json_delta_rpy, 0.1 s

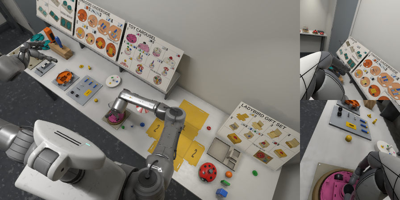R 480 130 848, -14 -12 -98, 63 76 -18, 11, tips 17 31 122, 18 68 123, 7 48 69, -11 45 62. L 484 407 1347, 69 -35 -63, -47 -88 -3, 104, tips 9 10 133, 25 -112 135, 6 -113 135, -11 -113 131. Base. Camera 54 -218 2015, 46 12 -88, 33 -94 4

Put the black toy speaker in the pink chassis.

{"right": {"position": {"x": 0.4, "y": -0.2, "z": -0.1}, "rotation": {"roll": 0.4, "pitch": 0.3, "yaw": 0.0}, "grip": 0.00}}
